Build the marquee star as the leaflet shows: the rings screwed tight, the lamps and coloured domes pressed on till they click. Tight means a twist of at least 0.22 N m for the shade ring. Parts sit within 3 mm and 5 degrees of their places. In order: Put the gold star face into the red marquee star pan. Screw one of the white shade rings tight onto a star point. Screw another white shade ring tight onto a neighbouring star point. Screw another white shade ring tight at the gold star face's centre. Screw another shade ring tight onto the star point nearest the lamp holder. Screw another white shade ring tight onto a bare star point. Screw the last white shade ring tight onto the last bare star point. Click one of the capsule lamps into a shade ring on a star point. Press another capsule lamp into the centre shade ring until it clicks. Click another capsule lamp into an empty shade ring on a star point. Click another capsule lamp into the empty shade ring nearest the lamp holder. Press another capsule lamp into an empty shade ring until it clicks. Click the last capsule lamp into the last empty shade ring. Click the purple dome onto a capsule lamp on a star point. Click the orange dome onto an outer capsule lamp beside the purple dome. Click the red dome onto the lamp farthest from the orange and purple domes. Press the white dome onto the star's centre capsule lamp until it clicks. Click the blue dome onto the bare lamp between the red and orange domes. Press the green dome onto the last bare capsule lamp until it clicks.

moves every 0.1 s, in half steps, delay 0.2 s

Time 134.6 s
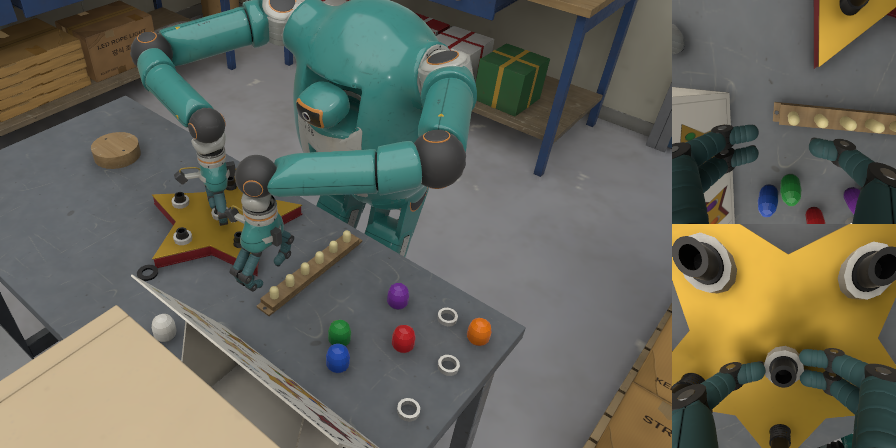C542 R436729517500600500477500597032t500474629i512523631m488523631e397662579 L468714454500600500563500578048t500533629i512468631m488468630e542647453

R500500498500612500500
R500500498500612500500t500518491i500483492
R500500498500614500500
R500500498500614500500
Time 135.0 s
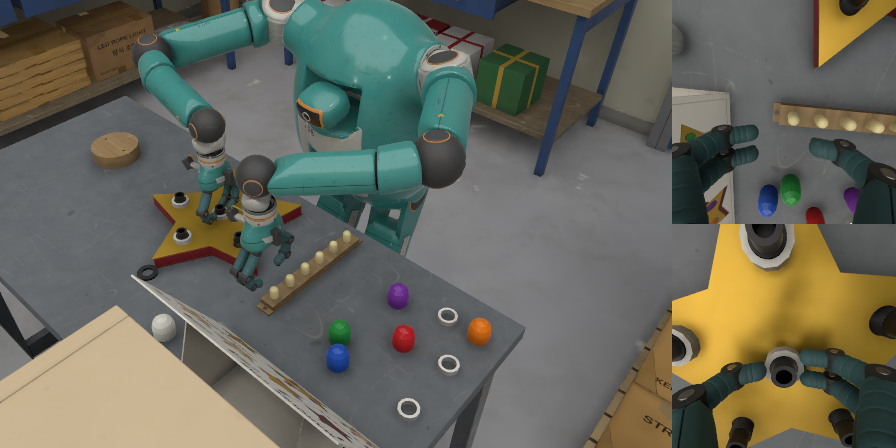C542 R436729517500600500554500584031t500474629i512523631m488523631e397664579 L468714454500600500563500578048t500533629i512468631m488468630e542647453

R500500498500612500500
R501500496500612500500e502506498
R501500496500612500500
R501500496500614500500
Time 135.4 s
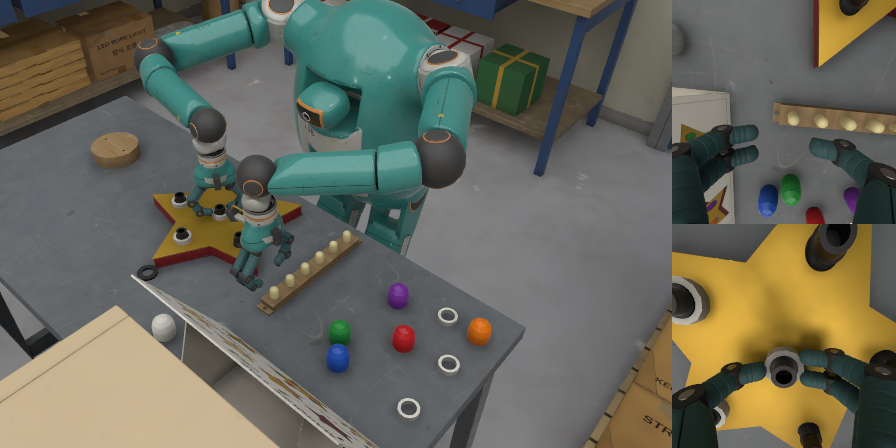C542 R436729517500600500599500516031t500474629i512523631m488523631e397667580 L468714454500600500563500578048t500533629i512468631m488468630e543647453

R499500496500614498500
R498500498498612498500
R498502498500612500500
R498502498500614500500e502510500
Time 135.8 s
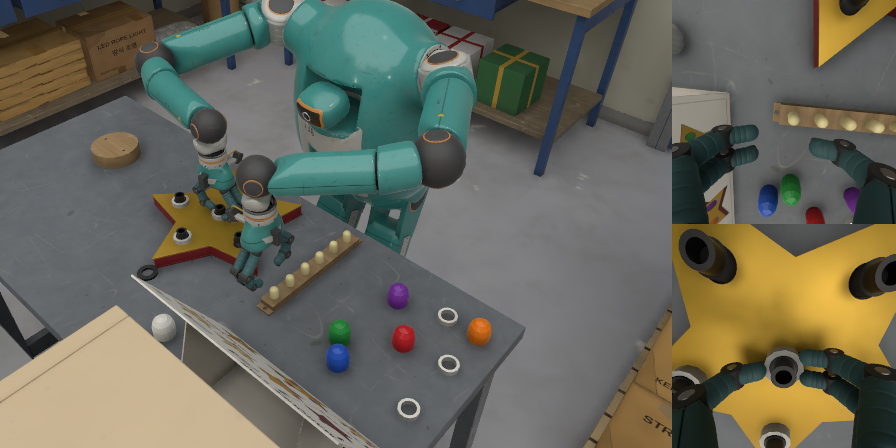C542 R437729517500600501578501437031t500474629i512523631m488523631e398669580 L468714454500600500563500578048t500533629i512468631m488468630e542647453

R498502498500614500500
R498502498500612500500
R498502498500612500500
R498502500498612500500
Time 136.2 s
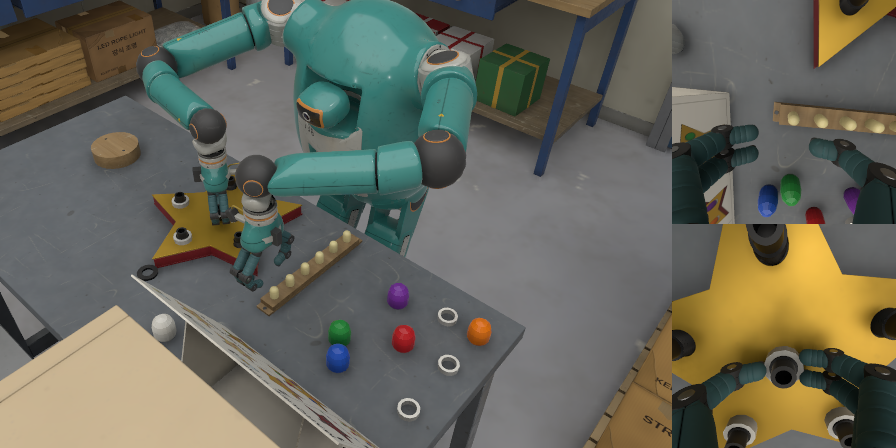C542 R437729517500600501506501400031t500474629i512523631m488523631e398672580 L468714454500600500563500578048t500533629i512468631m488468630e542647453

R498502500500598500500
R498500500500580500500
R500500500500558500500e500502500
R500500500500542500500
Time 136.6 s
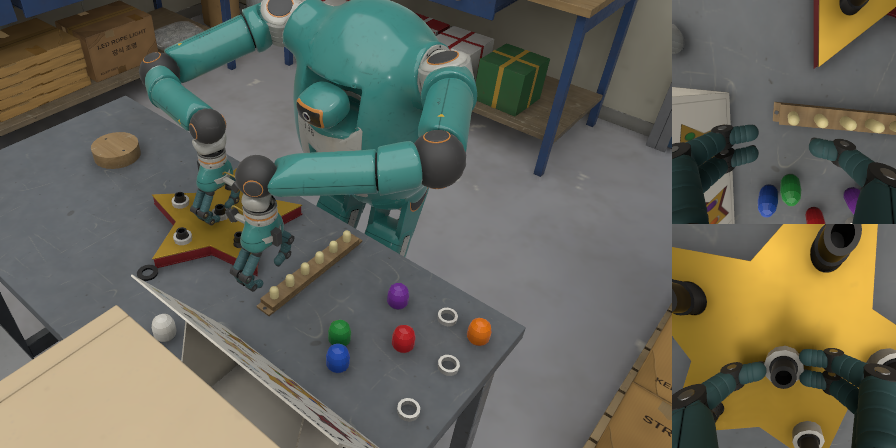C542 R436729517500600500434500425031t500474629i512523631m488523631e399676580 L468714454500600500563500578048t500533629i512468631m488468630e542647453

R500500500500534500500
R500500500500532500500
R500500500500532500500
R500500500500532500500
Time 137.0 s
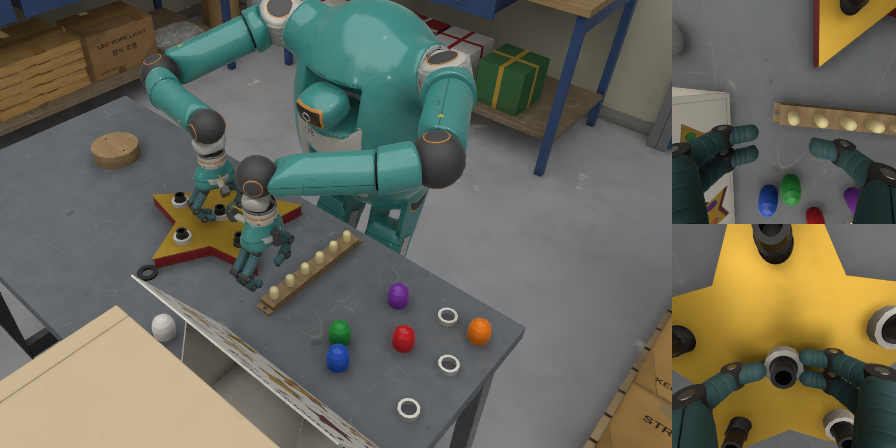C542 R436729517500600500411500454031t500474630i512523631m488523631e399677580 L468714454500600500563500578048t500533629i512468631m488468630e542647453

R500500500500532500500
R500500500500532500500
R500500500500532502500
R500500500500530502500
